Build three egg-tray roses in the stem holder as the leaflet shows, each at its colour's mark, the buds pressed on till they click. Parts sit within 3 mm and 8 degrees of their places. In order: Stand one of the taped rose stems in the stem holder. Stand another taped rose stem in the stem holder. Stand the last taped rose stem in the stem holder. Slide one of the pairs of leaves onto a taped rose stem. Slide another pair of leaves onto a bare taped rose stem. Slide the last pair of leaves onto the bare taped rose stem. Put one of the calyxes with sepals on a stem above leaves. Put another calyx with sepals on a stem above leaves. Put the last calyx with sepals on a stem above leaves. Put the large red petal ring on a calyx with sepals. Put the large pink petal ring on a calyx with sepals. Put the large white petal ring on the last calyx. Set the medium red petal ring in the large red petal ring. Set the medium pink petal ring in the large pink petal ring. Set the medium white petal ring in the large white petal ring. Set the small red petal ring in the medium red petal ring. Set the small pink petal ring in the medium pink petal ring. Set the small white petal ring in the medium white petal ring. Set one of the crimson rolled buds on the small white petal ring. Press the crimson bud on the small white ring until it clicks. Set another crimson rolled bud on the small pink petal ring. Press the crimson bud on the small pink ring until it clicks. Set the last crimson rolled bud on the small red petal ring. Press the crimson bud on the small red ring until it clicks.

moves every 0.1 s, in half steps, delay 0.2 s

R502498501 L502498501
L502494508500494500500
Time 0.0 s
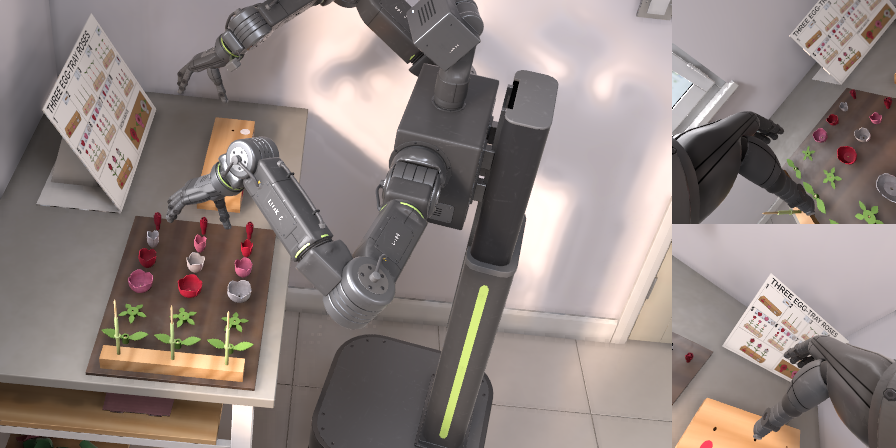C540 R455780678500600500404500527081t513490603i518589604m503590605r489590602l476588586e531730726 L464782578500600500596500474081t513510603i518411604m503410605r489410602l476412586e535767521

L500488516500486500500
L494478541500476500500e501374518
L485468572500468500500e494304551
L477462599500464500500e478280586
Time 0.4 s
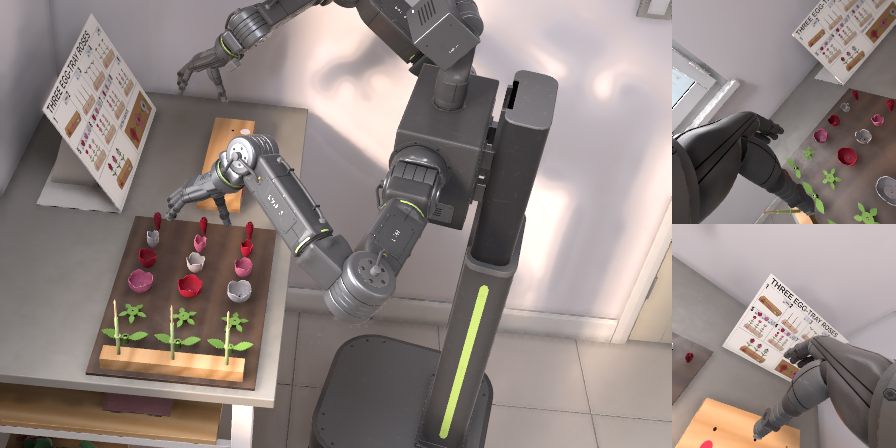C540 R454780678500600500404500527081t513490603i518589604m503590605r489590602l476588586e531730726 L464781579501600500598499478081t513510603i518411604m503410605r489410602l476412586e535764521

L472462616500464502500
L474466616500470502500
L477474599500474502500e451408599
L487482569502482501500e461452568
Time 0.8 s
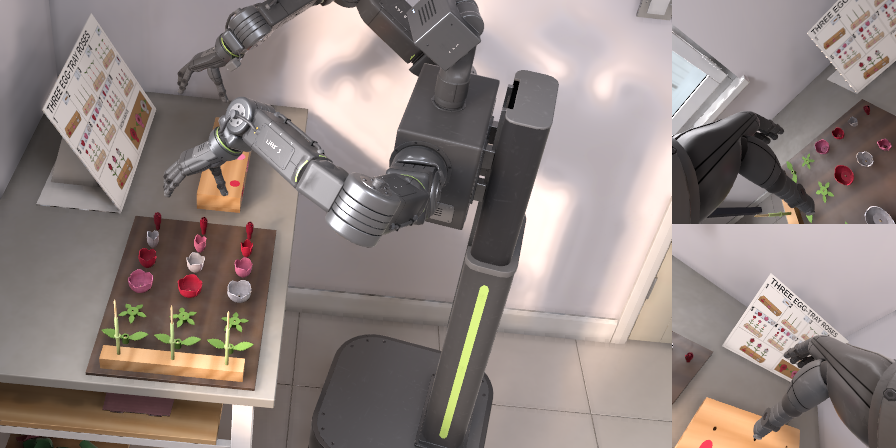C540 R455780678500600500404500527081t513490603i518589604m503590605r489590602l476588586e531730726 L460776594501600499600499498081t513510603i518411604m503410605r489410602l476412586e533732532

L495490538
L500494516502496501500
hold
hold
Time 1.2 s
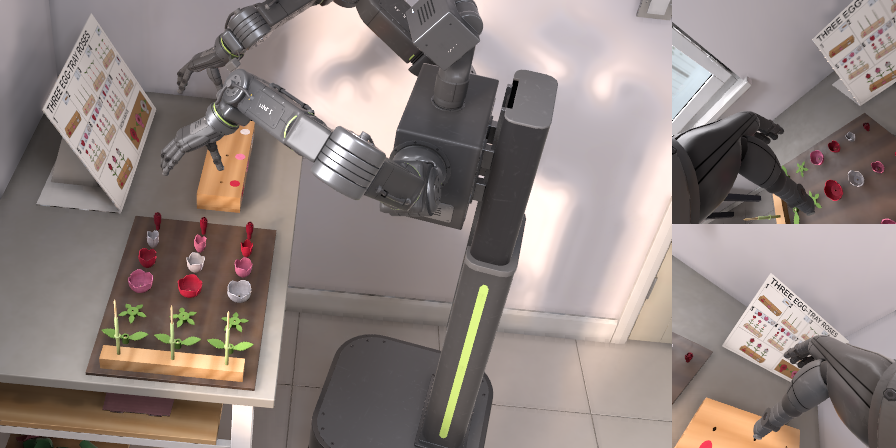C540 R454780678500600500404500527081t513490603i518589604m503590605r489590602l476588586e531730726 L458773605500600499600500508081t513510603i518411604m503410605r489410602l476412586e527720545

hold
hold
hold
L504498501
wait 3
B500501501
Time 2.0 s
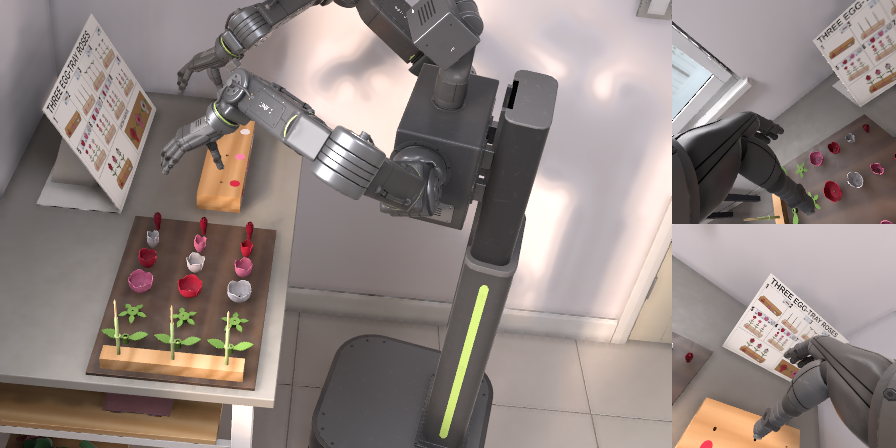C540 R455780678500600500404500527081t513490603i518589604m503590605r489590602l476588586e531730726 L458773605500600500600500508081t513510603i518411604m503410605r489410602l476412586e526720546

B500506508
B500516519
B500528532
B500539544
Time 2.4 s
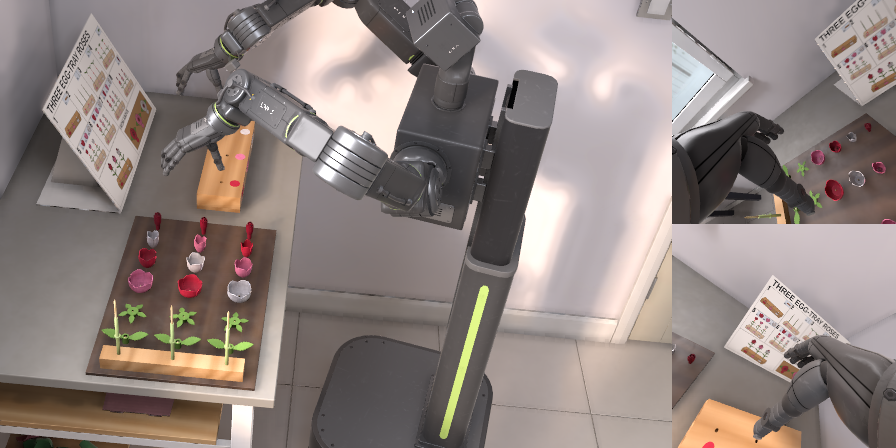C540 R454780676500600500403500525081t513490603i518589604m503590605r489590602l476588586e530730725 L458772603500600499600500509081t513510603i518411604m503410605r489410602l476412586e527720544

L501502487 B499548555
B498556564
B498560570
B497563573
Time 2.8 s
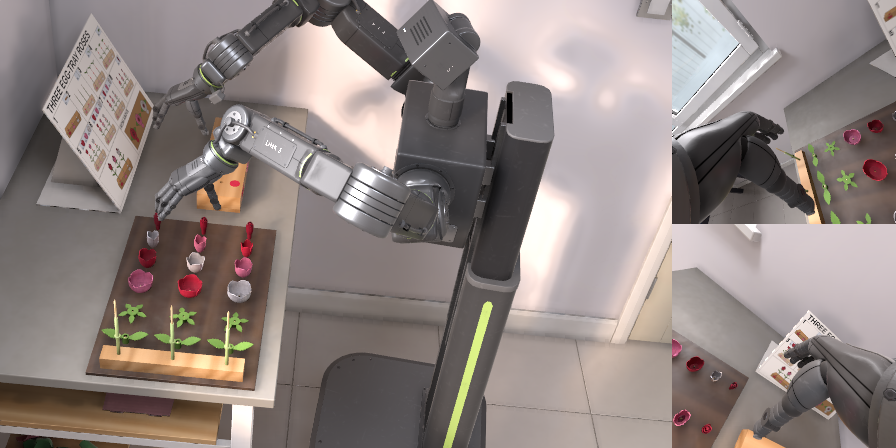C540 R446781639500600500401500512081t513490603i518589604m503590605r489590602l476588586e517730702 L460773568500600500597500523081t513510603i518411604m503410605r489410602l476412586e535720523

R504498501 B497563573
B497562571
B498558567
B498552560
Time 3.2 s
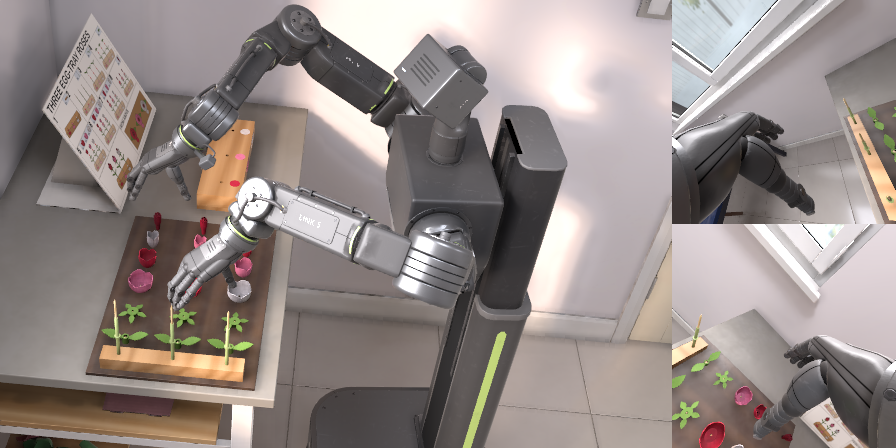C540 R445780583500600500400500491081t513490603i518589604m503590605r489590602l476588586e501730660 L473773516500600500591500542081t513510603i518411604m503410605r489410602l476412586e556720488

B499543551
B500534540
B500523527
B500512513
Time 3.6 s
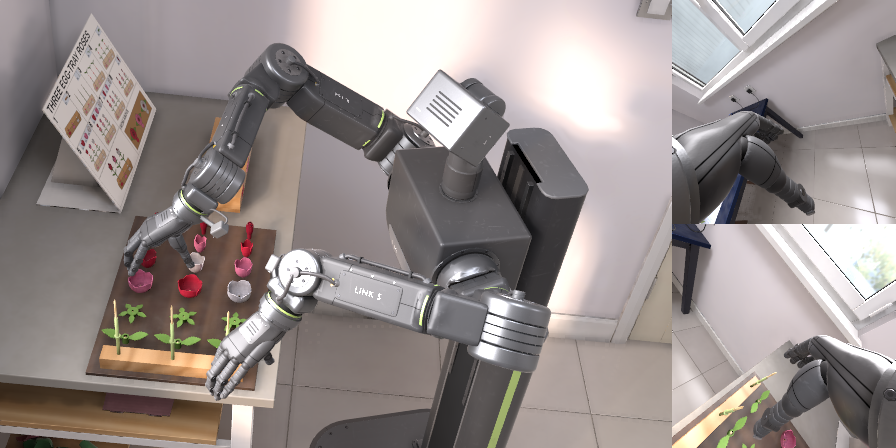C540 R452780538500600501403500475081t513490603i518589604m503590605r489590602l476588586e494730623 L492773477500600500582500557081t513510603i518411604m503410605r489410602l476412586e578720463

hold
hold
hold
hold
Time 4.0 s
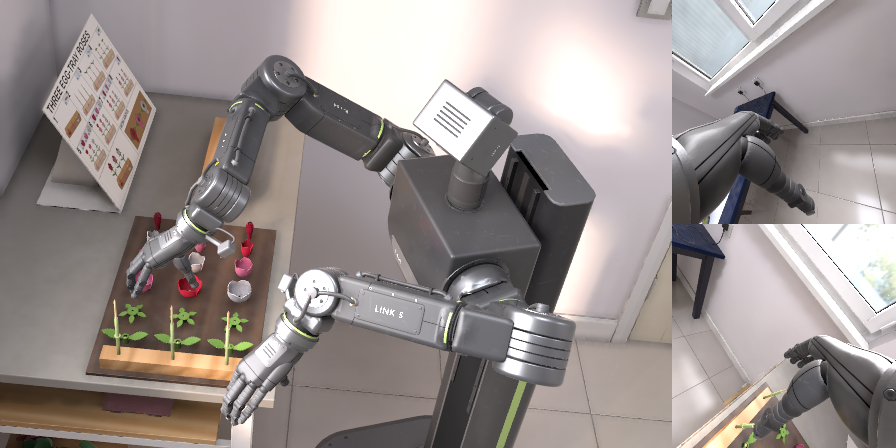C540 R454780530500600500404500471081t513490603i518589604m503590605r489590602l476588586e494730612 L496773470500600500580500560081t513510603i518411604m503410605r489410602l476412586e585720456

hold
hold
hold
hold
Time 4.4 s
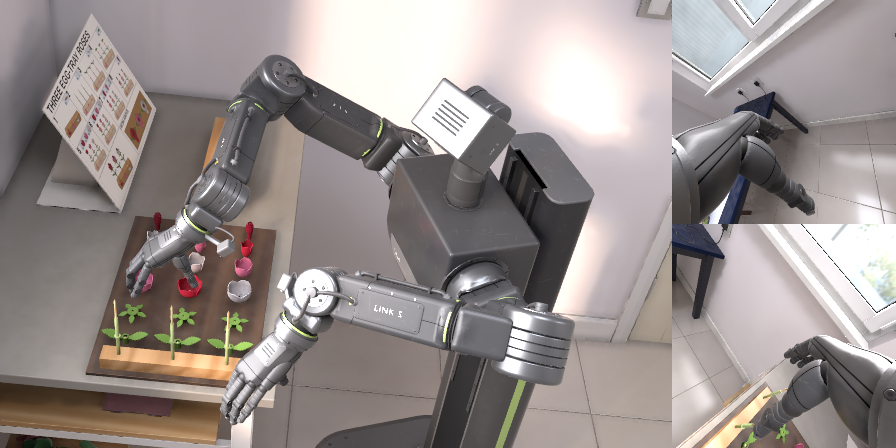C540 R454780530500600500404500471081t513490603i518589604m503590605r489590602l476588586e494730611 L496773470500600500580500560081t513510603i518411604m503410605r489410602l476412586e585720456

R501496504 L501496504
R502486501e500488498 L502486501e498486500
R502468501e500470498 L502468501e498470500
R502452501e500456498 L502452501e498454500
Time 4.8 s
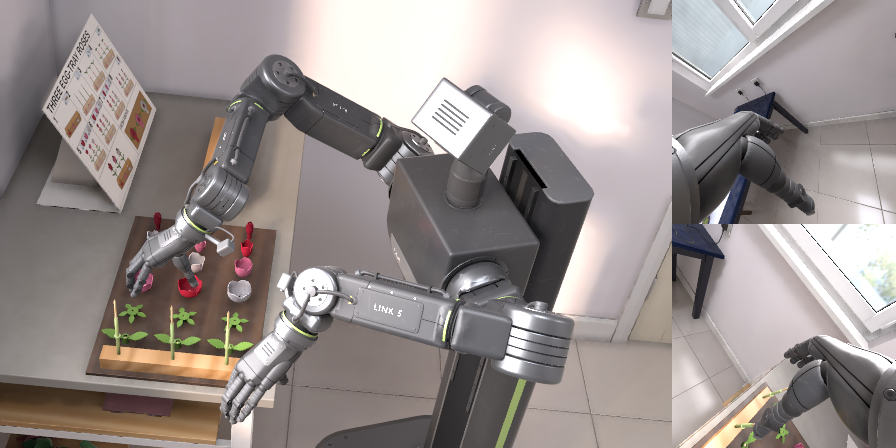C540 R454780530500600500404500471081t513490603i518589604m503590605r489590602l476588586e494730611 L496773470500600500580500560081t513510603i518411604m503410605r489410602l476412586e585720456

R503446503e500450498 L503446503e496448501
R501452504e498454499 L501452504e496452499
R501470504 L501468504e496468499
hold
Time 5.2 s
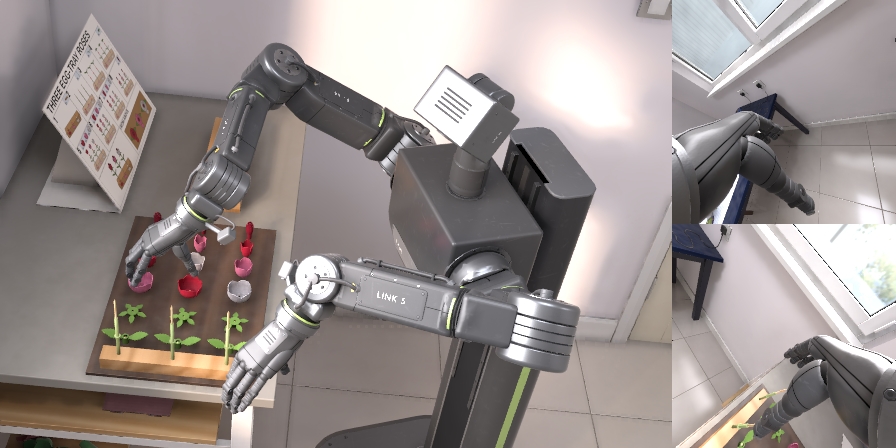C540 R454773530500600500404500471081t513490603i518589604m503590605r489590602l476588586e494724611 L496765470500600500580500560081t513510603i518411604m503410605r489410602l476412586e586714456

hold
hold
hold
hold
R500502508498500499500
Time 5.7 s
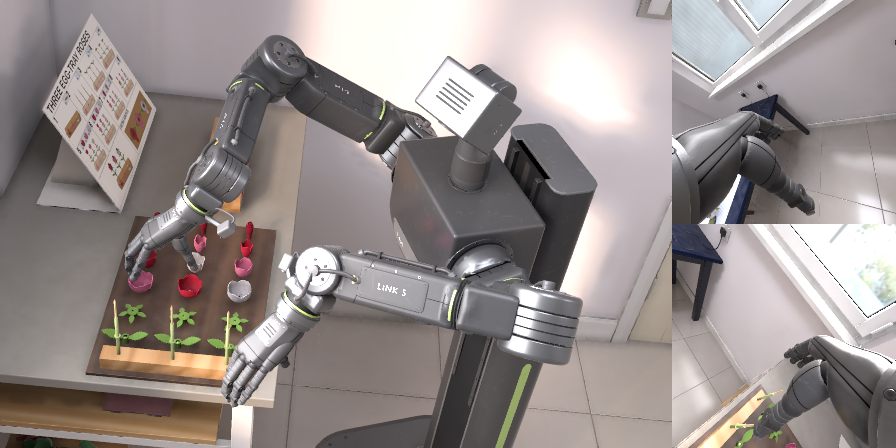C540 R454771530500600500404500471081t513490603i518589604m503590605r489590602l476588586e494720611 L496763470500600500580500560081t513510603i518411604m503410605r489410602l476412586e585710456

R499508519496498493500e487520524
R495516536491496488500e479536547
R490524558487494483500e471558573
R487530580482494480500e473570598
R482536601480496478500e478588619
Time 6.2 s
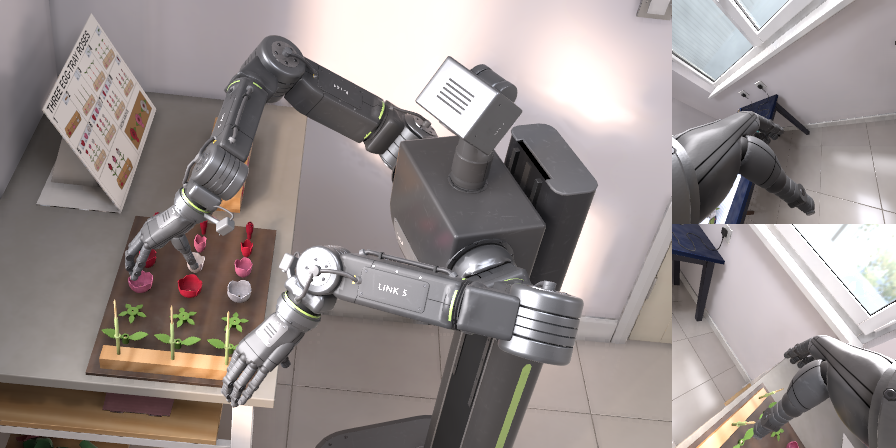C540 R454772532503600498405502470081t513490603i518589604m503590605r489590602l476588586e492722615 L496763470500600500580500560081t513510603i518411604m503410605r489410602l476412586e585710456

R480540625476498479500e492600638
R478544648475502482500e510612654 L502498501
R480546672476504487500e535616664
R485546696482508492500e566606671
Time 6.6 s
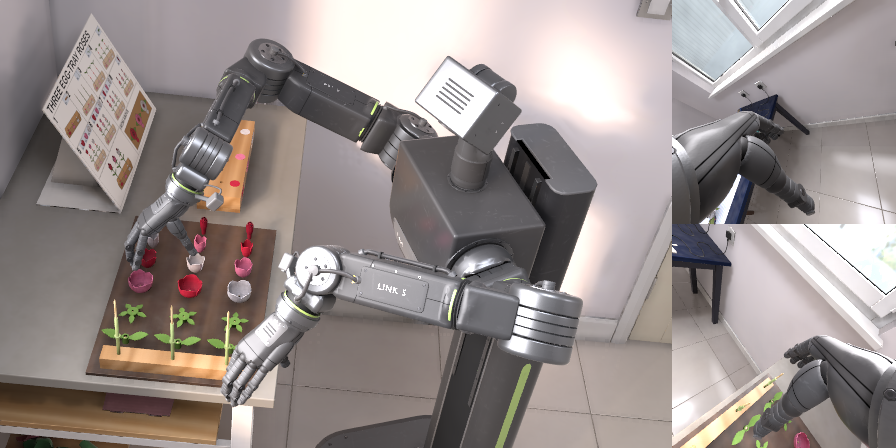C540 R452777546515598488406510467081t513490603i518589604m503590605r489590602l476588586e489735633 L496763470500600500580500560081t513510603i518411604m503410605r489410602l476412586e585710456

R494544712488512501500e594592668
R507540723496516507500e616572658
R521534724505518511500e635552641 Le496500501
R536524716516518513500e644524622
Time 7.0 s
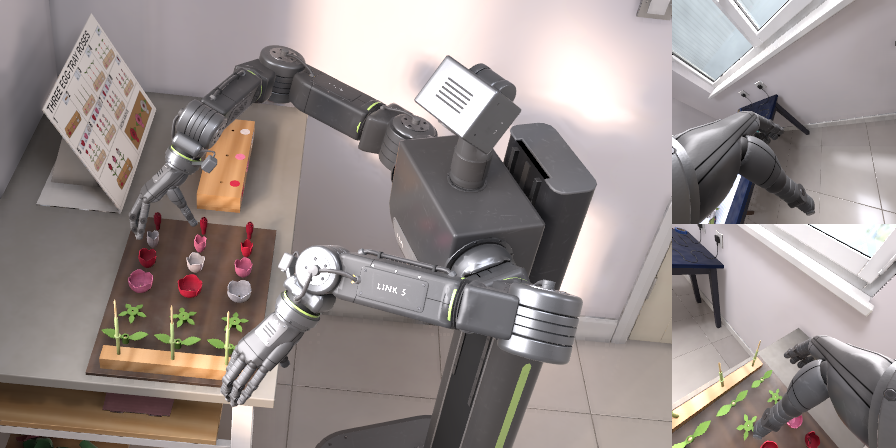C540 R449785576518595475405510469081t513490603i518589604m503590605r489590602l476588586e498753661 L496763470500600500580500560081t513510603i518411604m503410605r489410602l476412586e586710456

R547514701524518514500e644500598
R553502678528516514500e639486576
R555496653530512513500e623474555 Le496498501
R552490623529508509500e604468538
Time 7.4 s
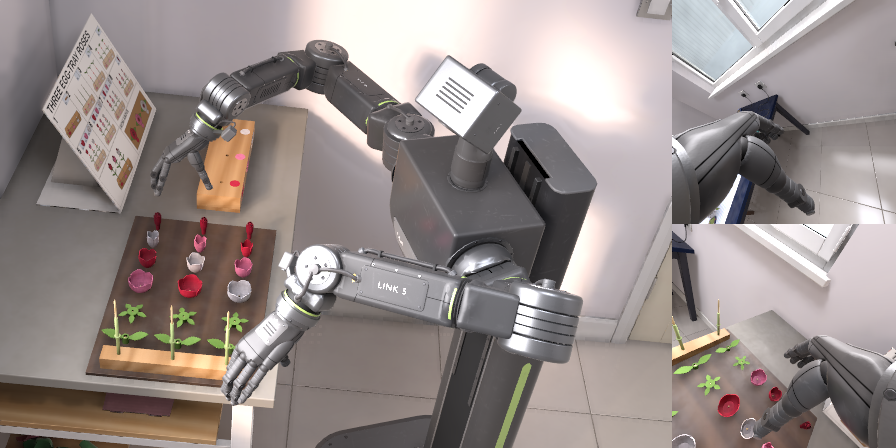C540 R454790611509597478402504479081t513490603i518589604m503590605r489590602l476588586e522759683 L496763471500600500580500560081t513510603i518411604m503410605r489410602l476412586e585710456

R544488594529506507500e580466523
R534488562522504505500e555472513
R521492536515502502500e531484507
Re513492503
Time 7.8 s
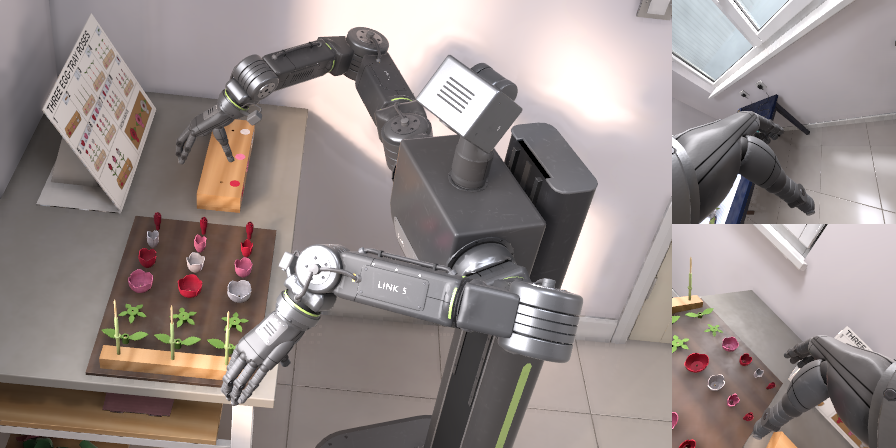C540 R462789634501600494401500486081t513490603i518589604m503590605r489590602l476588586e541754690 L496763470500600500580500560081t513510603i518411604m503410605r489410602l476412586e585710456

hold
hold
hold
hold
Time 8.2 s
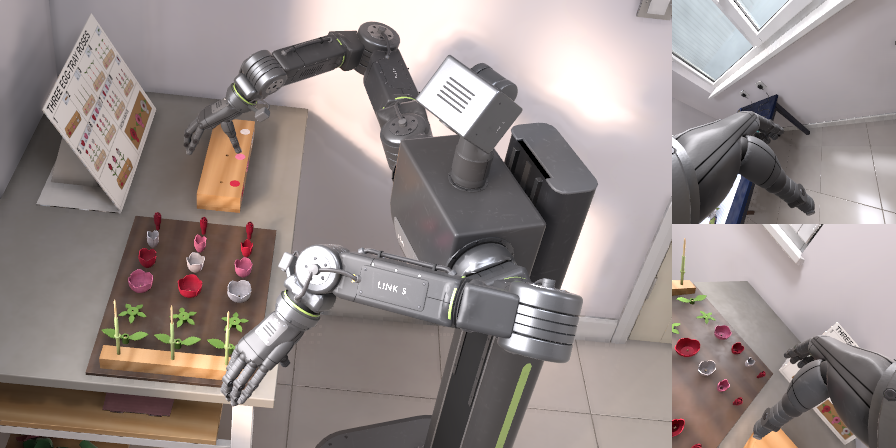C540 R464788639500600500401500487081t513490603i518589604m503590605r489590602l476588586e545752691 L496763470500600500580500560081t513510603i518411604m503410605r489410602l476412586e585710456

hold
R504498499
R504496499
hold
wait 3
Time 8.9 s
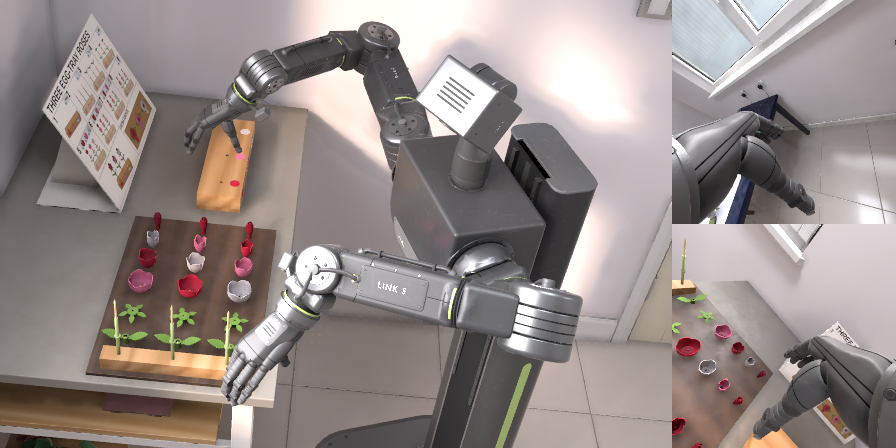C540 R465788639500600500401500487081t513490603i518589604m503590605r489590602l476588586e545752691 L496763470500600500580500560081t513510603i518411604m503410605r489410602l476412586e585710456

Ri499500500m500496500r500499500
Ri498500500m500476497r500485501l500495502
Ri496500500m501455480r500459492l503472506
Ri496500500m501455466r502448467l506450491
Rm501474463r502463457l506453467
Rm500491477r502486464l502474462
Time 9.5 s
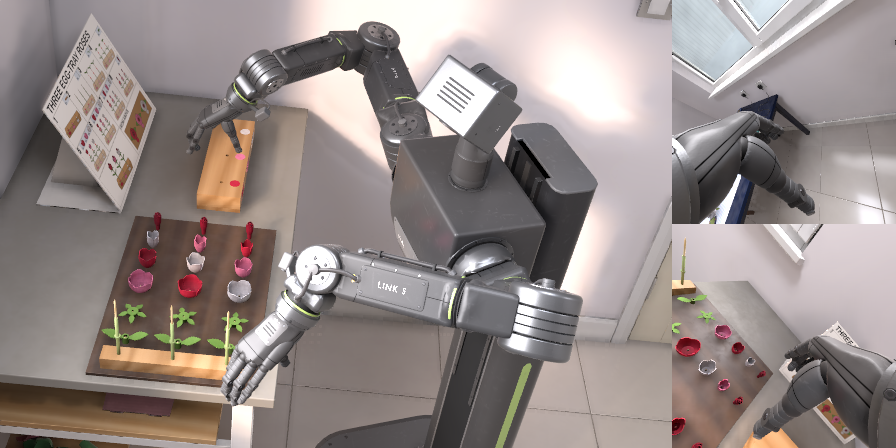C540 R465788639500600500401500487074t513490603i516589604m504563601r489571602l477578590e545752691 L496763470500600500580500560081t513510603i518411604m503410605r489410602l476412586e585710456

Rm501498490l501496474
Rm501499497l501501492
R503500495t500502501i500498501r500500498l501501496
R508504473500492500500t500507501i500493499m500500499l500500498
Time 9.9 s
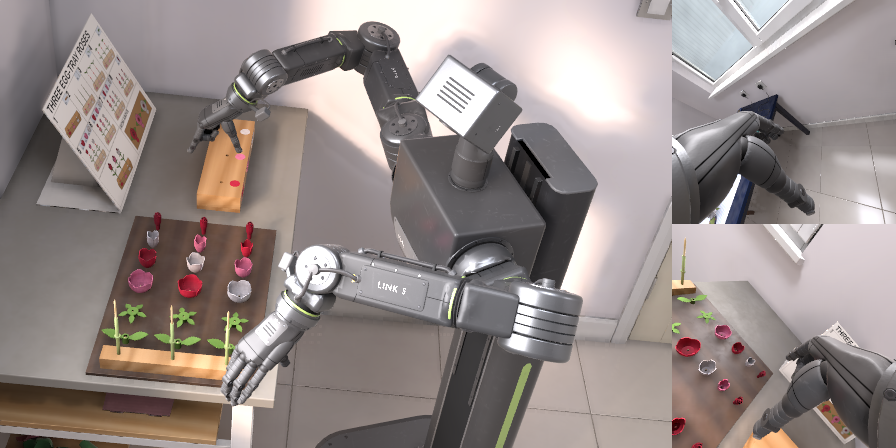C540 R465788639500600500401500487060t513489603i513588604m505537564r492534558l482532554e545752691 L496763470500600500580500560081t513510603i518411604m503410605r489410602l476412586e585710456

R512508443500480500500t500510499i500488494
R520512406500466500500t500512494i500488489
R523516379500458500500i500489488
R527520363498452500500i500490492
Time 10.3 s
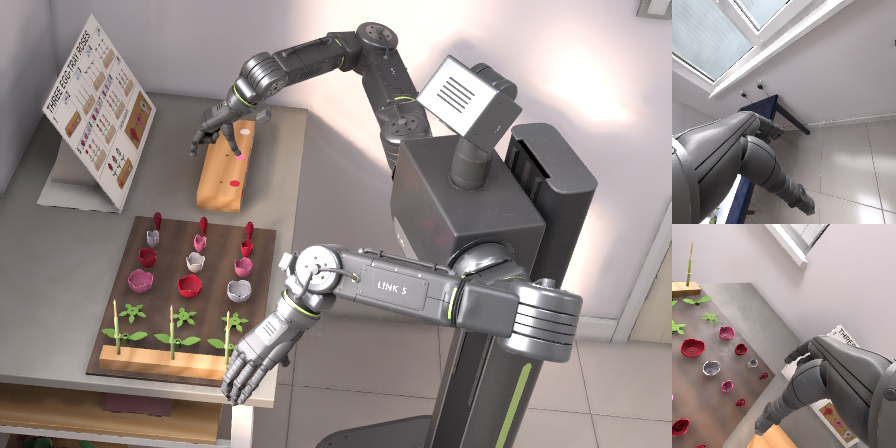C540 R465788636500600500401500483050t512495604i513579604m505537563r492534556l482533550e543753691 L496763470500600500580500560081t513510603i518411604m503410605r489410602l476412586e585710456

R528522357498450500500i501490496
R528522357498450500500t499496489i501490499
R530520356498450500500t499500488
R530520356498450500500t500508491i501495500
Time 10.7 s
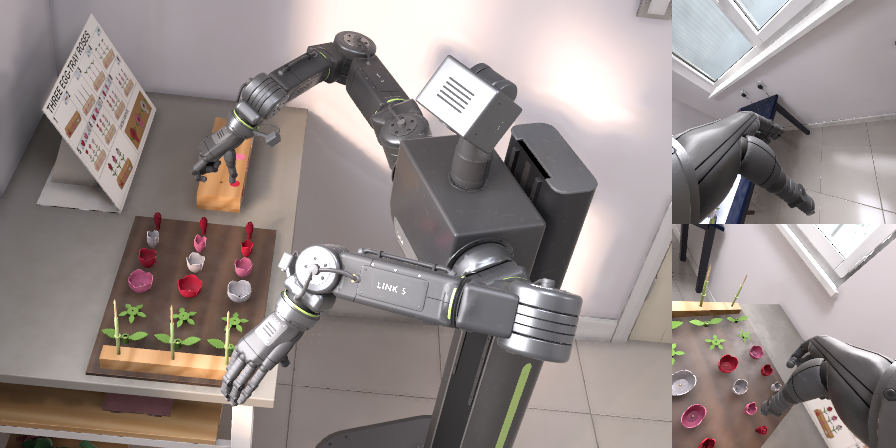C540 R468792615500600500409500459030t514508604i513564591m505537563r492534556l482533550e531758687 L496763470500600500580500560081t513510603i518411604m503410605r489410602l476412586e585710456

R530520356500450500500t501511495i501496500
R528520357500450500500t501511497i500497500e398542406
R528520357498450500500t501510499e407528402
R528522357498450500500t500502500i500498500e414518398
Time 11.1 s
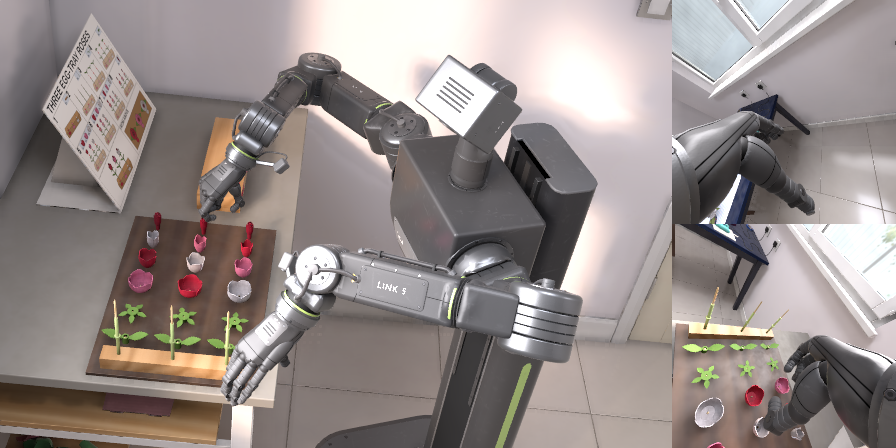C540 R473795591500600500424500435021t513513591i515557591m505537562r492534556l482533550e513767677 L496763470500600500580500560081t513510603i518411604m503410605r489410602l476412586e585710456

R528520357498450500500t500506498i502491496m500500498r500500498l501500498e421516390
R528522359498450500500t500501500i500500501m500501500r500499500l501500500
R529520361498452500500t500503500i499502501m500500501r500500501
R524518376498458500500m500500501r500500501l500500501
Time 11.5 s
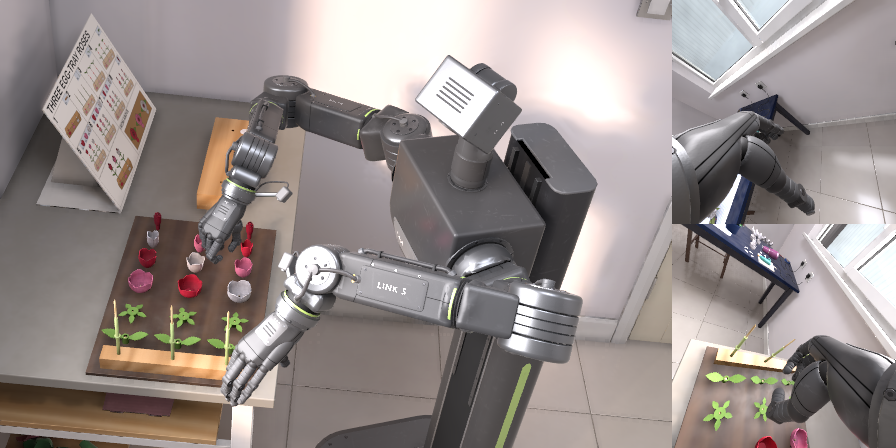C540 R476799567500600500446500416011t514521590i515552591m505536562r492534555l482533550e498771660 L496763470500600500580500560081t513510603i518411604m503410605r489410602l476412586e585710456

R522514400498466500500
R513508437498478500500i500501500
R507504469
hold
